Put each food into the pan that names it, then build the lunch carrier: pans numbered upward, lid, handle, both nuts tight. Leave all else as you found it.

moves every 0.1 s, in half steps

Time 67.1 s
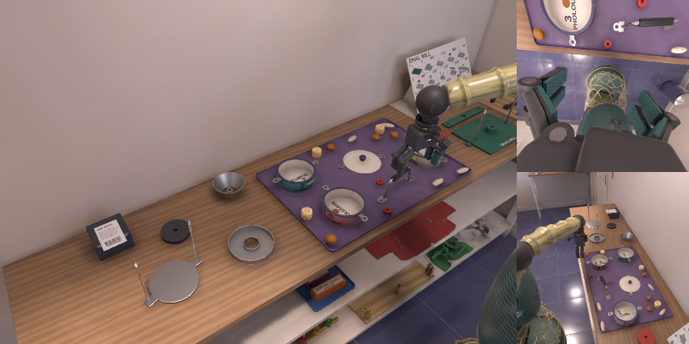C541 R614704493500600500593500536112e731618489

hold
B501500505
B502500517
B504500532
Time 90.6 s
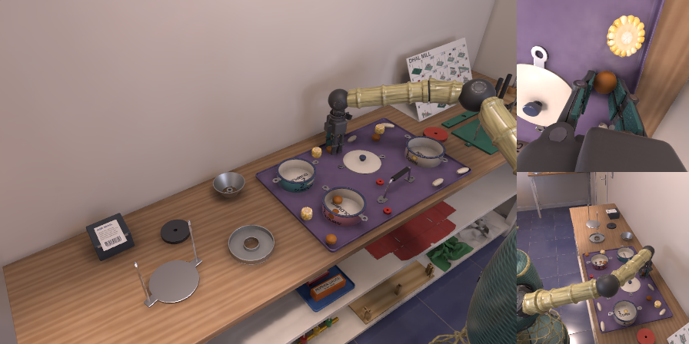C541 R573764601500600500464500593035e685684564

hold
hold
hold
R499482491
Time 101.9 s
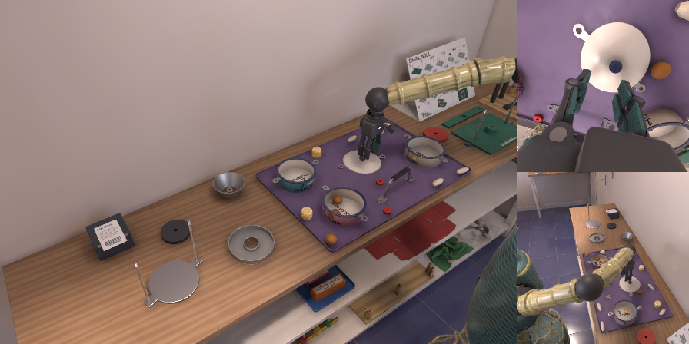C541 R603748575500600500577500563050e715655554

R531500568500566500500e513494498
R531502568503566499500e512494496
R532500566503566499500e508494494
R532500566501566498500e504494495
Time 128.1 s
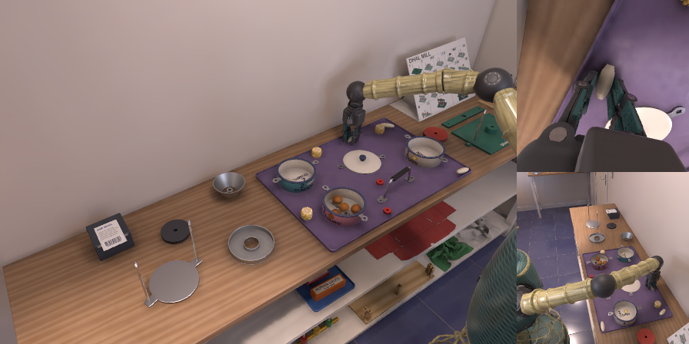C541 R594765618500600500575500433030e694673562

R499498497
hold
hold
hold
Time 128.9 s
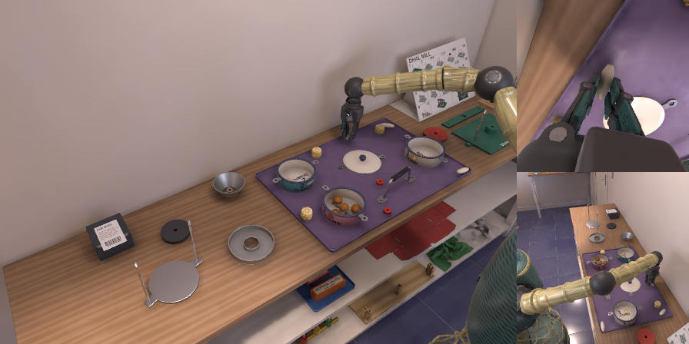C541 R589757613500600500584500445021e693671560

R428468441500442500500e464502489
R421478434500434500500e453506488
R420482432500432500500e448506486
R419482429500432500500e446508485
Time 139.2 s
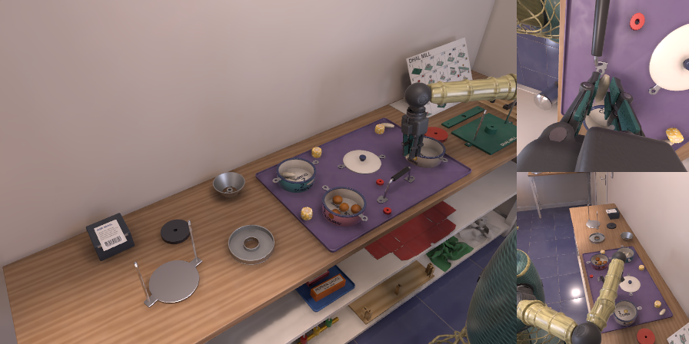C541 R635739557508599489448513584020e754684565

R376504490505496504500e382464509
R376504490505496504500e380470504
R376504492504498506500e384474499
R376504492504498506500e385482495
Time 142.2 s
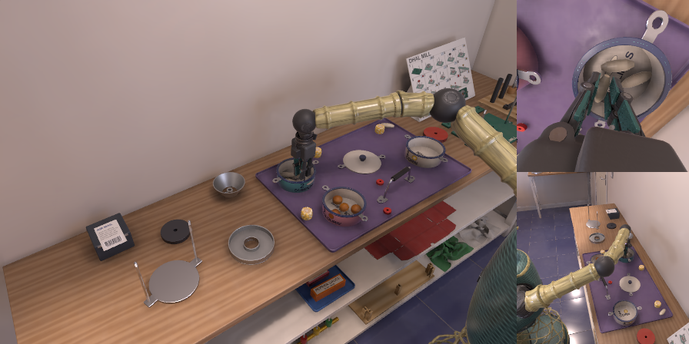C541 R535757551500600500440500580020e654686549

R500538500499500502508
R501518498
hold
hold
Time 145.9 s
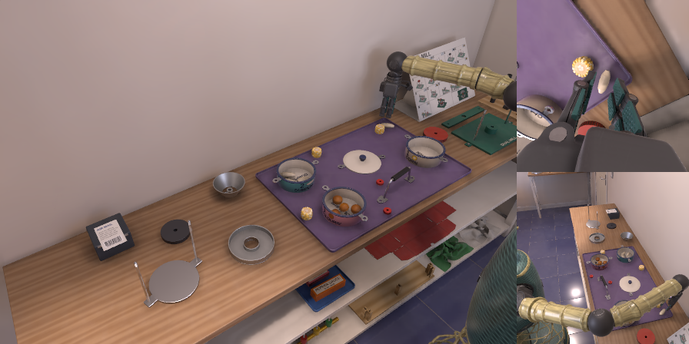C541 R638750647496600492544509589033e730690572

hold
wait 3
R499498497
hold
hold
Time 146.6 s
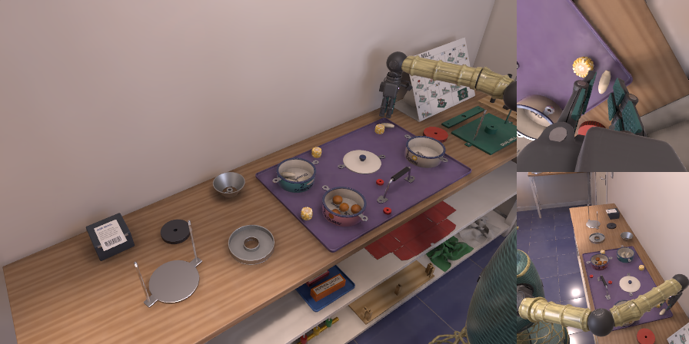C541 R638749647496600492544509589033e730690572

R501512498
R501530498
R500550500
R502558501
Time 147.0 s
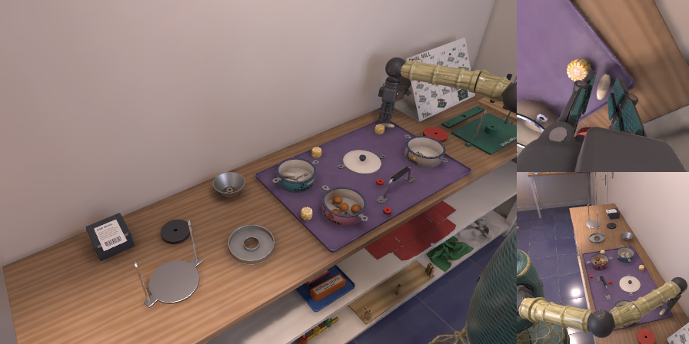C541 R638757647496600492544509589033e730692572

R503550499e506522506
R501534498e504520506
R499516497
hold
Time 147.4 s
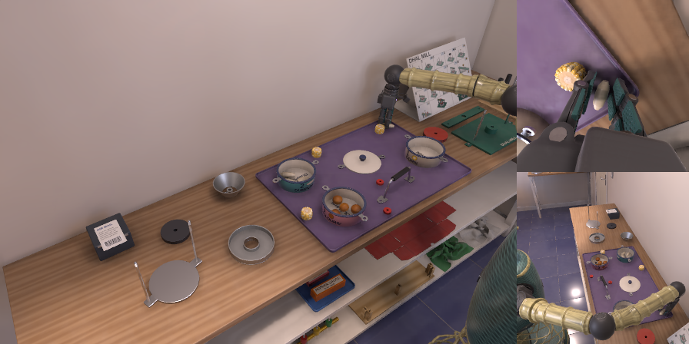C541 R638764647496600492544509589033e731696573

hold
R500498500500502500487
hold
hold
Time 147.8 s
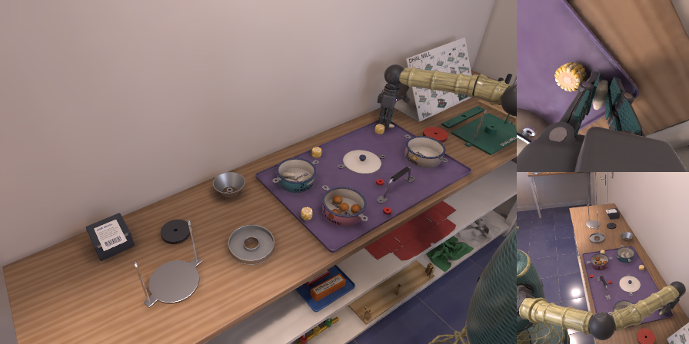C541 R638764647496600492545509589022e731696573

hold
hold
hold
R499480497
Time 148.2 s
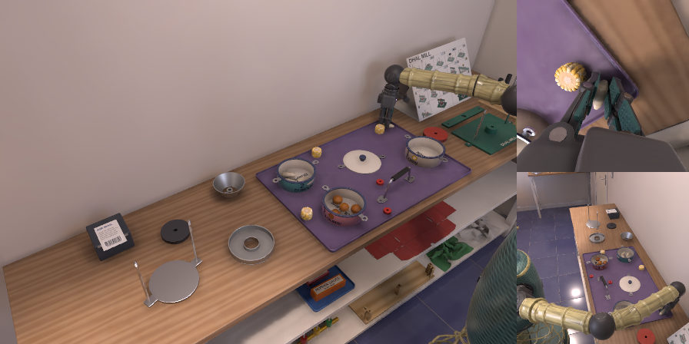C541 R638764647496600492545509589021e731696573

R497460497
R489432490502496501500
R474418478503494499500e488468492
R448426456501488498500e474468491
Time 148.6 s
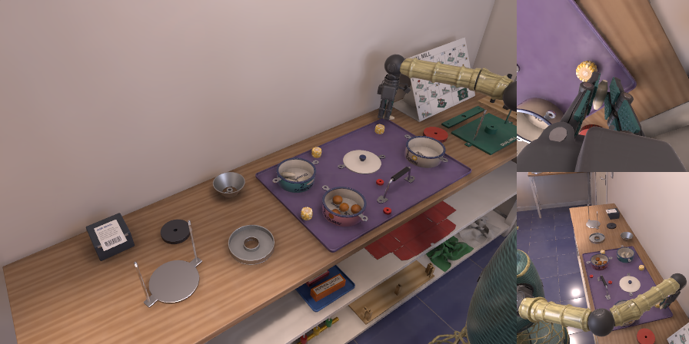C541 R634749644496600493542508590021e730691572

R422448439501482498500e461472490
R409474428503480499500e454478492
R406492424503480499500e450482493
R407502422502480501500e447486494
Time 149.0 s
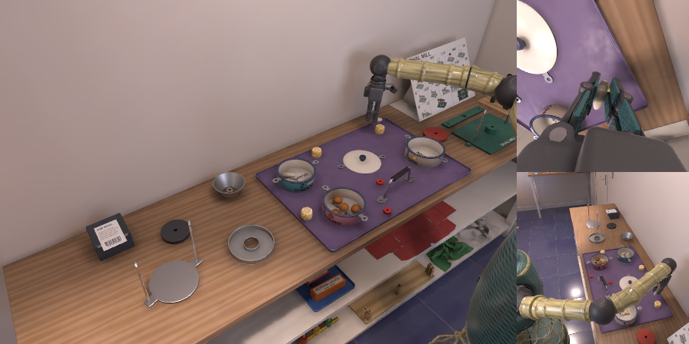C541 R615744628498600494528506596021e720685570

R407504422500478500500e445490493
R405502422500478500500e437492493
R404500424502480501500e434490489
R404500424502480501500e433490487
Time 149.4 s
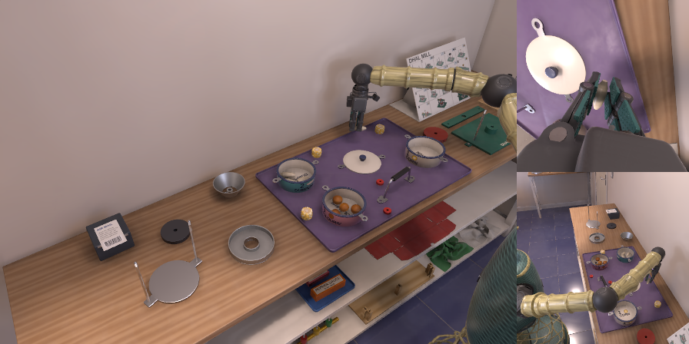C541 R594745611500600495512505599021e706683568

R407502422502478501500e429494485
R407504422502478501500e428496483
R406502424502480501500e424496480
R406500424502480501500e423496477
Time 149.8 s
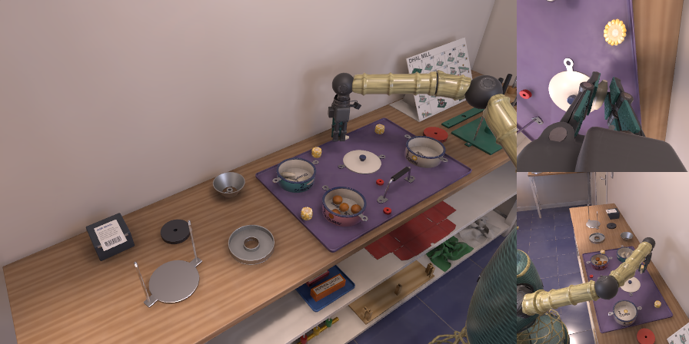C541 R573746595500600497496503600021e690681564

R407502422502478501500e420500474
R406502424502478501500e419504471
R404502424504478501500e418504467
R406502424504480501500e418504462
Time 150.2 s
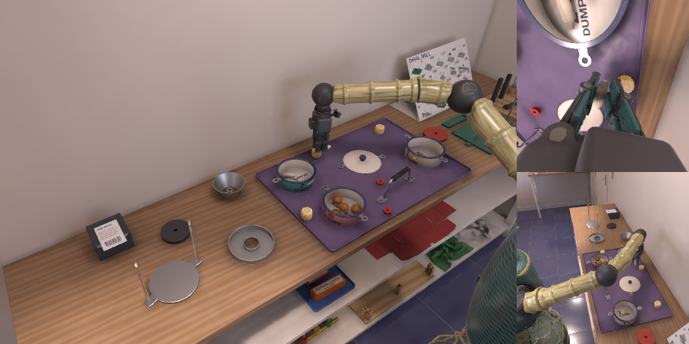C541 R552746578501600499479501598021e671682558

R406502424501480503500e417508460
R415502430501480503500e425508461
R426502438502482501500e433510461
R446500455502488501500
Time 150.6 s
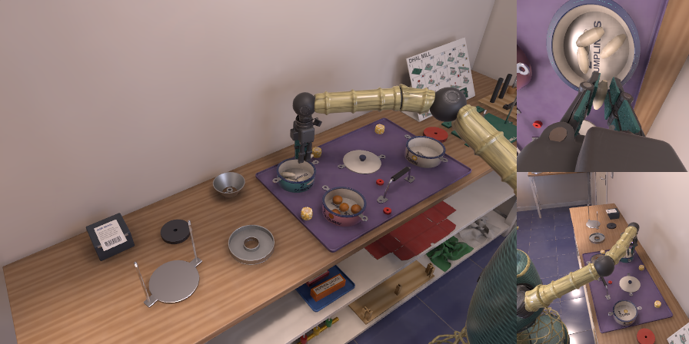C541 R534747564501600500465500594021e654684549

R463500472501492503500
R483500488
hold
hold
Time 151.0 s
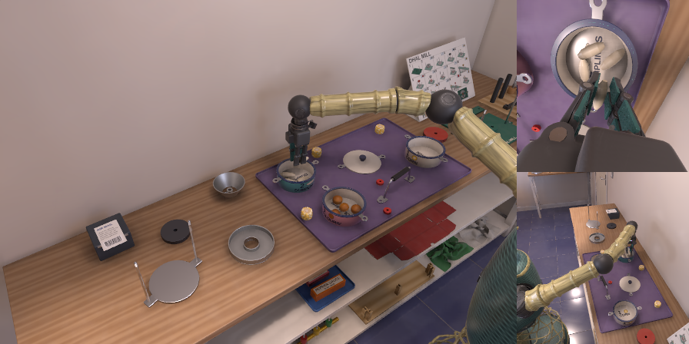C541 R531747561500600500463500593021e650684546

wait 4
R502500501
hold
hold
hold
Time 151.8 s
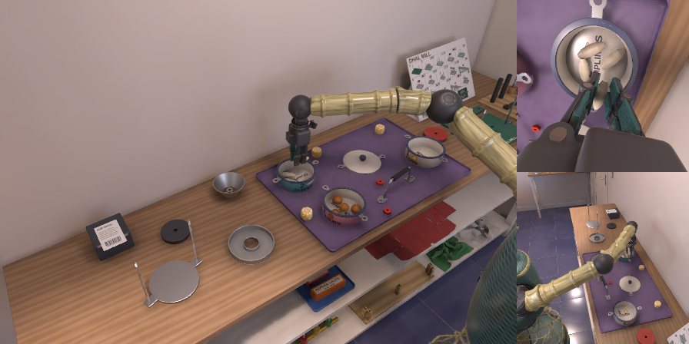C541 R531747562500600500463500593021e650684546

R500516500
R502534501
R502554501
R501562498e498528512
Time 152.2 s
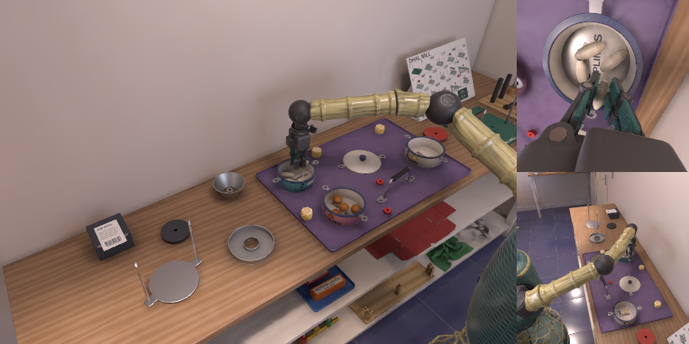C541 R531754562500600500463500593021e650687547

R501556498e498530512
R500540500500500500507e499520508
R500516500
R501506498
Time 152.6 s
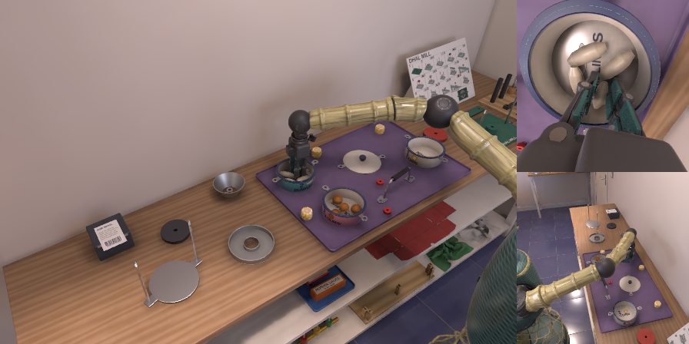C541 R531763562500600500463500593028e650691549

hold
hold
hold
hold
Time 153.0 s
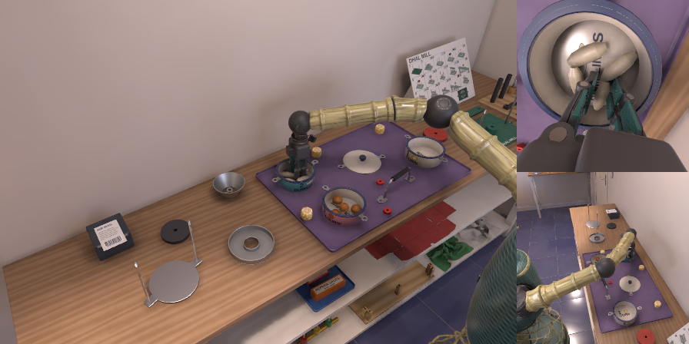C541 R532763562500600500463500593028e650691549

hold
hold
R500482500
R500460500
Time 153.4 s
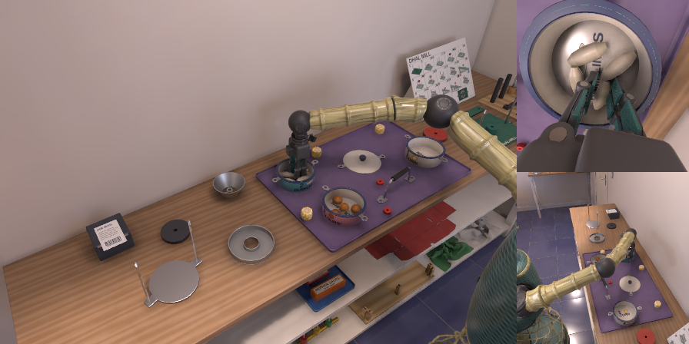C541 R532762562500600500463500593028e650690549

R499434497
R500414500500502500500e503468486
R511400512500510500500e510464491
R524404528500522500527e518460496
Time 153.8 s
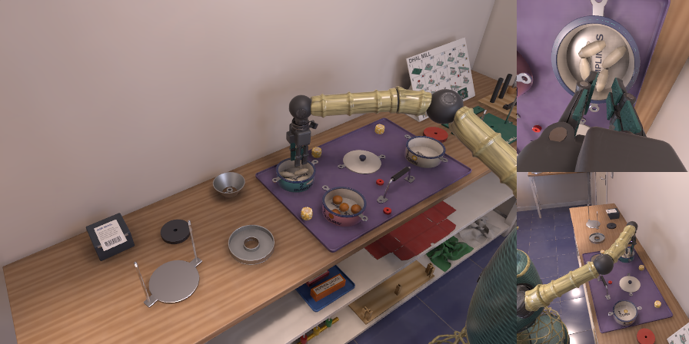C541 R532744563500600500466500594028e651683546

R543442553500542500500e535470510
R559492572500558500500e548488527
R568530583500566500500e557500537
R569544582500566500500e553504536
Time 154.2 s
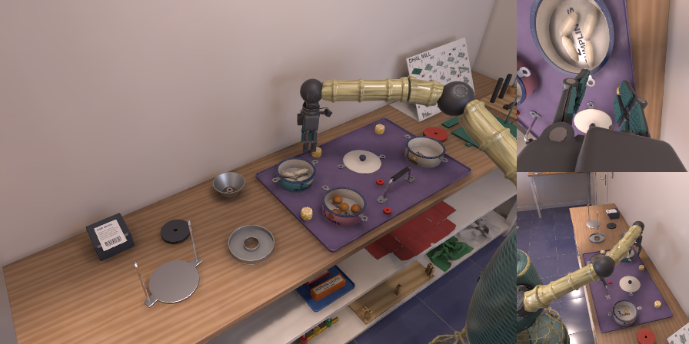C541 R544740577499600500505500600055e662679551

R561542573501562498500e547508529
R553536561500552500500
R538528547500538500500
R525518530500524500500
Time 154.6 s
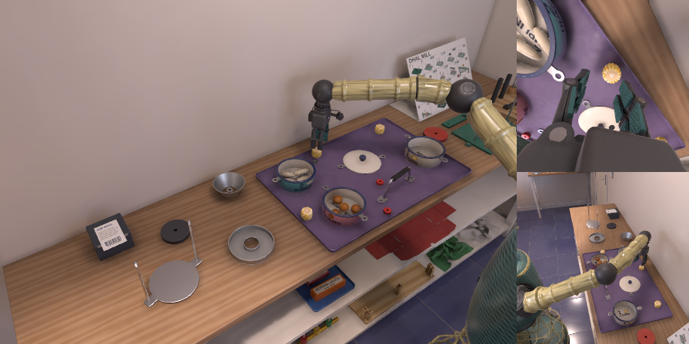C541 R556748591499600500544500590055e670681557

R511508512501512498500
hold
hold
hold
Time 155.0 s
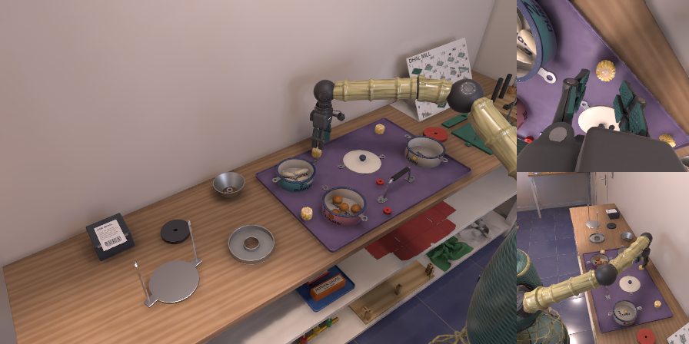C541 R557749593500600500549500587055e671681557

hold
R501514498500504500500
R501532498500510500500
R503552499500512500500
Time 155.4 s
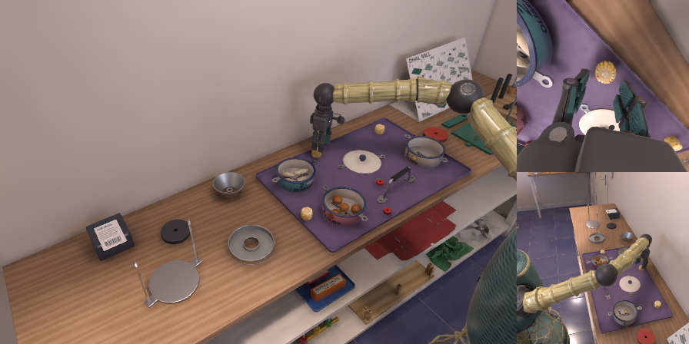C541 R557754593500600500553500585055e671682557

R501560498500510500500e502526511
R501550498500506500500
R500536500
R500516500
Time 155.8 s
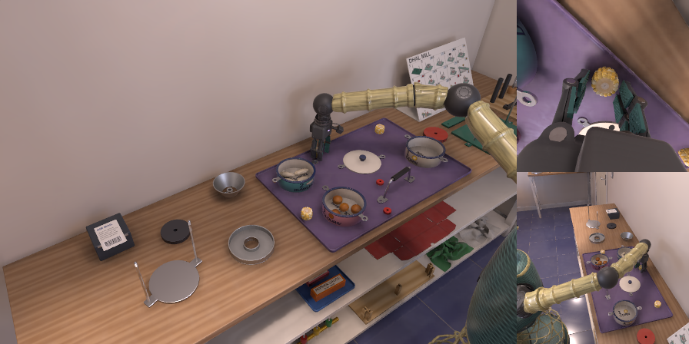C541 R558764593500600500556500583055e671686559

hold
hold
R500500500500500500483
hold
hold
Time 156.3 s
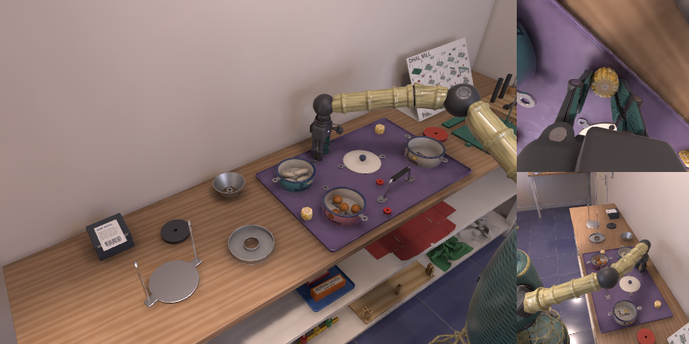C541 R558764593500600500556500583041e671686559

hold
hold
hold
R505484498
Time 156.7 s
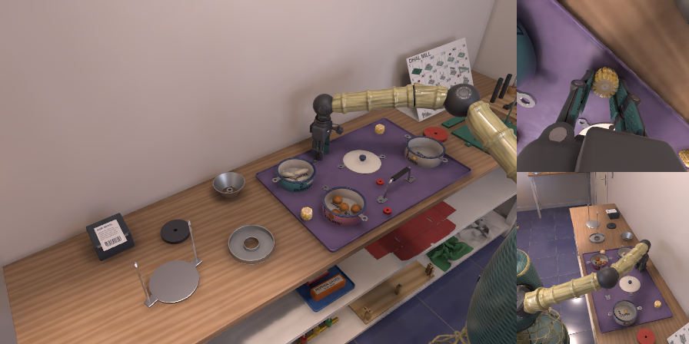C541 R558764593500600500556500583039e671686559

R517466500500502500500
R547456500500504500500
R578456500500506500500e583464517
R604466501500508500500e609466522
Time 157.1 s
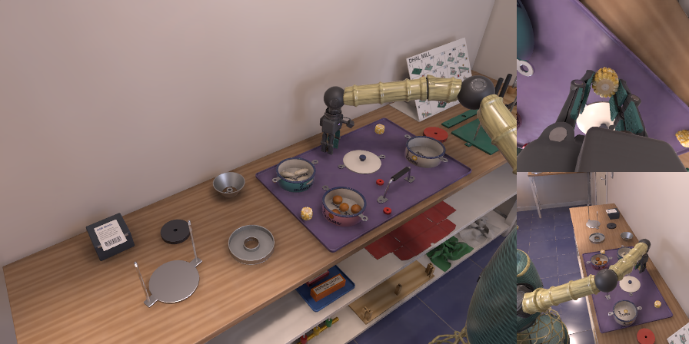C541 R570755592500600501559500581039e681680561

R616474503500510500500e620470521
R621480500498510499500e621476517
R621480500498510499500e621480511
R623482501498510499500e621486507
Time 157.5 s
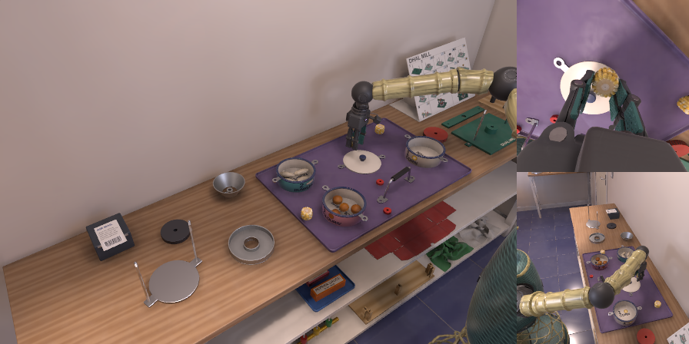C541 R596751593499600501565500576039e708674564

R621480500499510497500e620492502
R623482501499510497500e621500500
R623482501499510497500e622506496
R621482498498508499500
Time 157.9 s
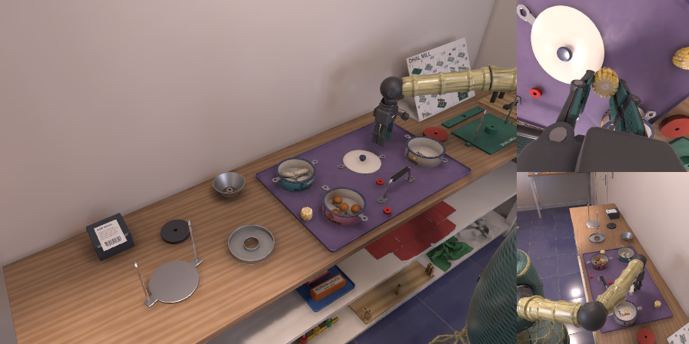C541 R623747593499600500570500571039e735674564

R621482500501508498500
R623480501501510498500e619524483
R619482500499510497500e617536482
R613490499499510497500e606542482
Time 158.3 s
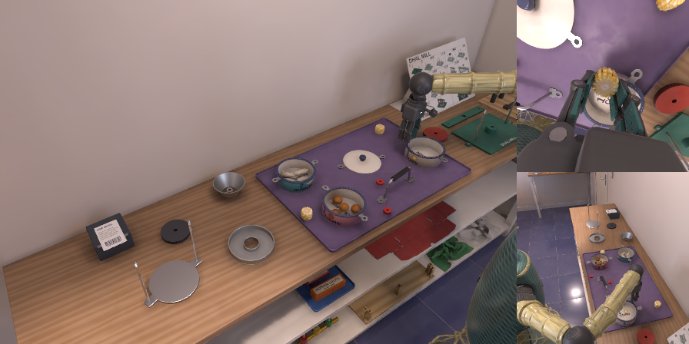C541 R649744593499600501575500566039e762679561

R597498500499508497500
R566510500499506497500
R534520499
R511516500
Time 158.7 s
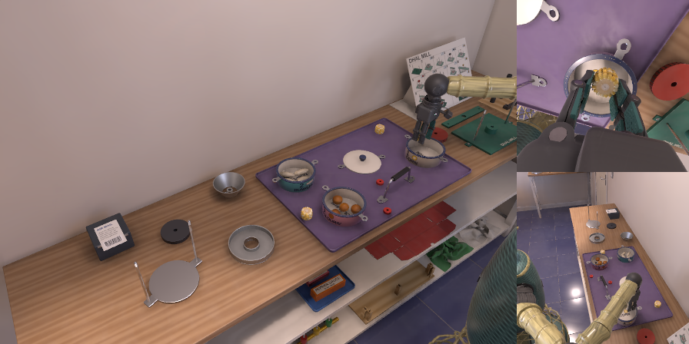C541 R661747593500600500577500564039e776687558

R503504499
hold
hold
hold
hold
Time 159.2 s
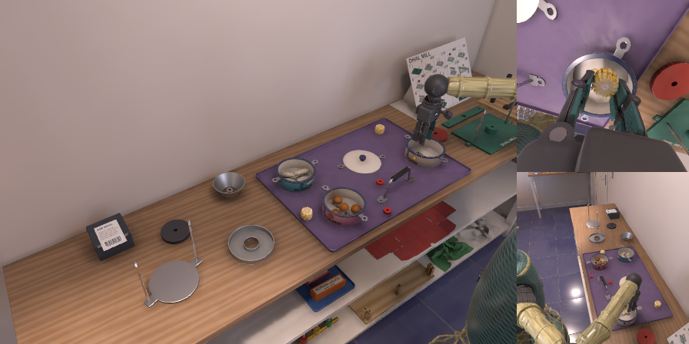C541 R661747593500600500577500564039e776687558

hold
hold
R499498497
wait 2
R498516499
R498534499
R498554499
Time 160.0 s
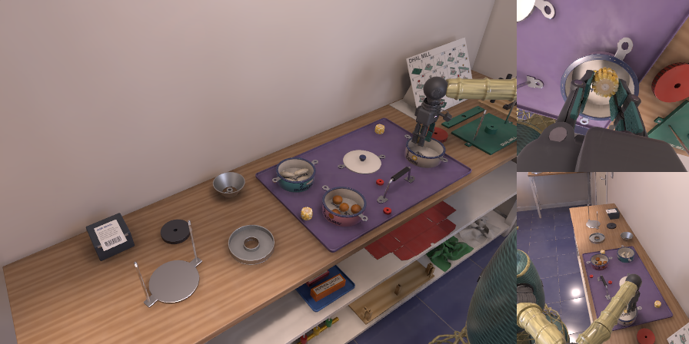C541 R661751593500600500577500564039e776688558

R498564499e501524509
R500556500
R501538498500500500506
R499516497
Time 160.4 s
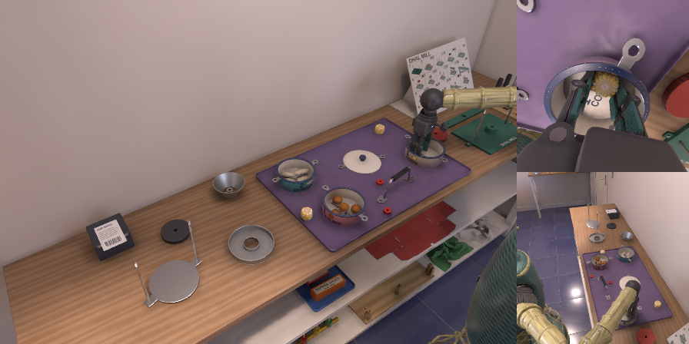C541 R661762593500600500577500564039e775691560

R499504497
hold
hold
hold
hold
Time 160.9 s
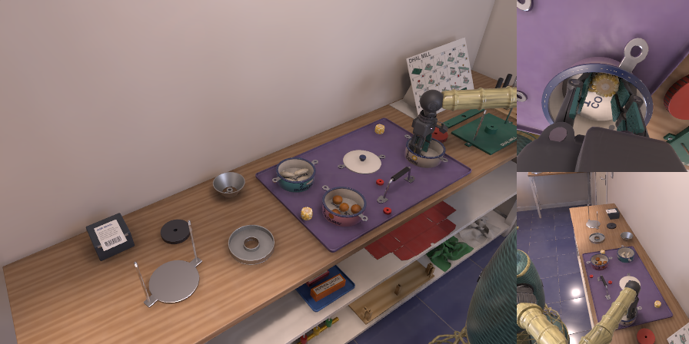C541 R661763593500600500577500564045e775692560

R498480499
R498456499
R498428499
R494410506500494500510e496478494
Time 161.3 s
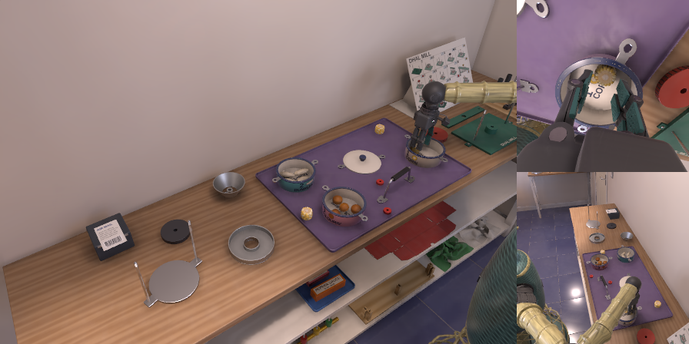C541 R661752593500600500577500564045e776688559

R469424534500474500500
R443454567500452500500
R425486586500436500500
R421510591500432500500e398488530
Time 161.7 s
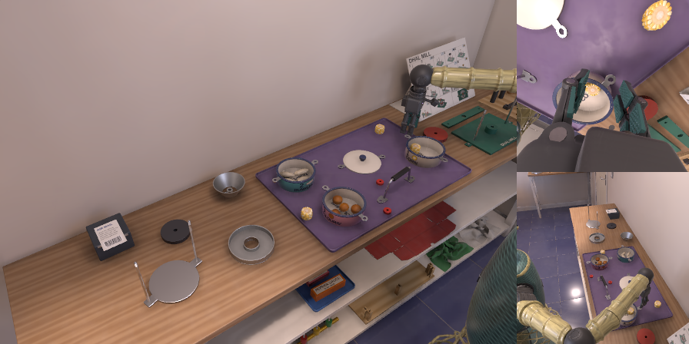C541 R649743608500600499547501588055e762681562

R421520593502430501500e393504532
R421524593502430501500e393508528
R427520587502434501500e398514523
R435516577502442501500e408520520
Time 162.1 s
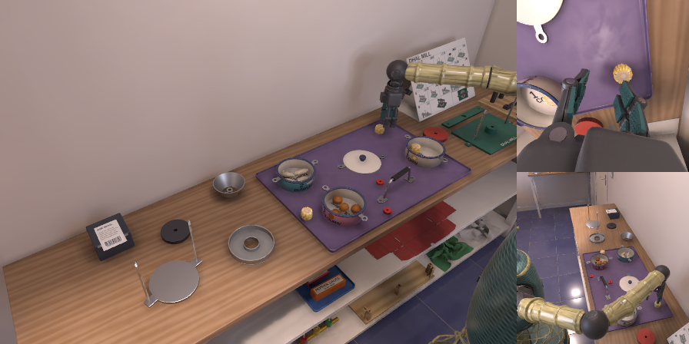C541 R633747628501600499499501600055e739683568

R453514555504458501500
R468510535504472501500
R485502518502486501500
R496500505502496501500
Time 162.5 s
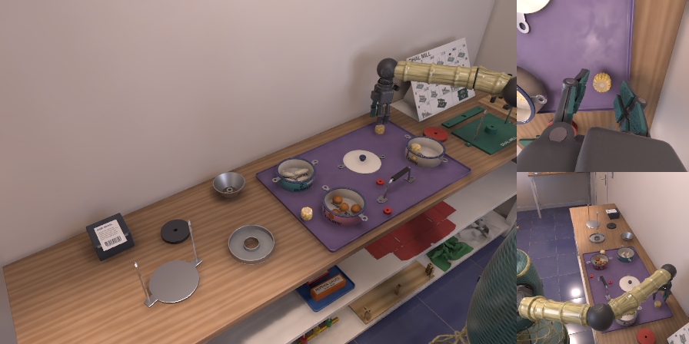C541 R627749635500600499481501598055e727685570

hold
hold
hold
R498514499
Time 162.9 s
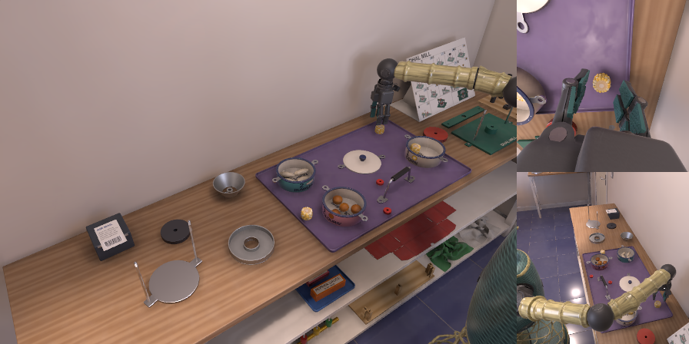C541 R627749635500600500481500598055e727685570

R500532500
R502550501
R502558501
R500550500e504524508
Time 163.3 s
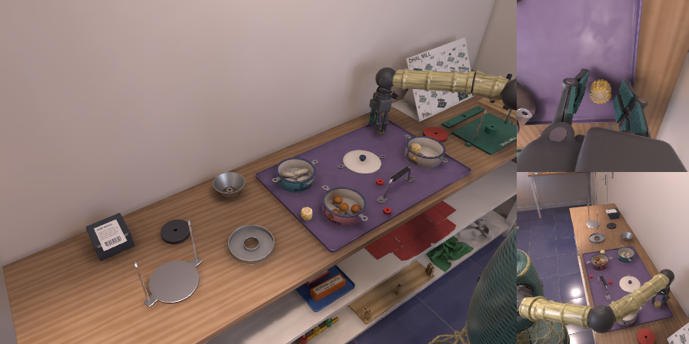C541 R627761635500600500481500598055e727688571

R500536500
R500518500
hold
hold
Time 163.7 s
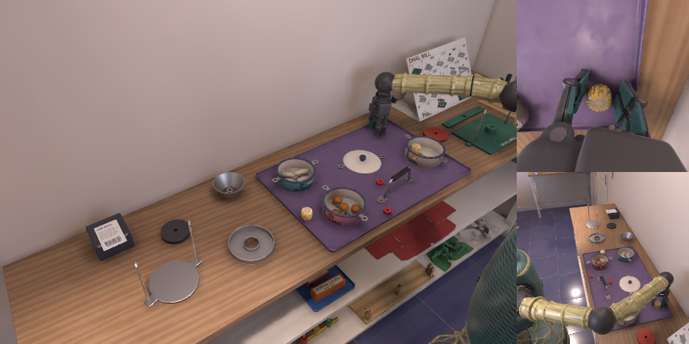C541 R627764635500600500481500598055e727691572

R499498497500500500482
hold
hold
hold
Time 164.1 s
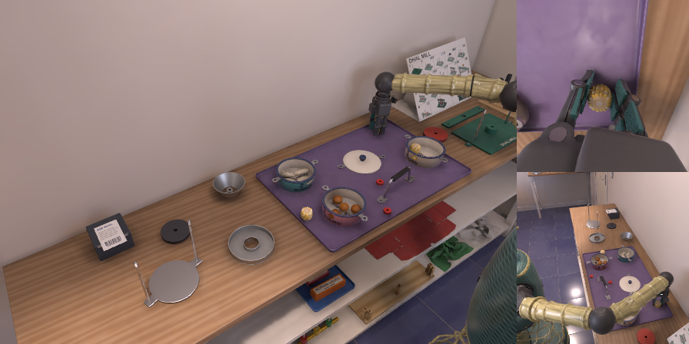C541 R627764635500600500481500598039e727691572

hold
hold
R501482498
R504464495
R512442485
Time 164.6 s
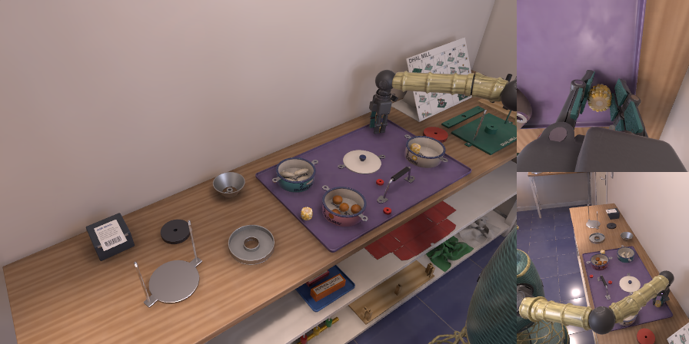C541 R627761635500600500481500598039e728689571

R525430471500502500500
R548438449500504500500e571480485
R566454432500506500500e595488483
R576470423498506499500e605496480
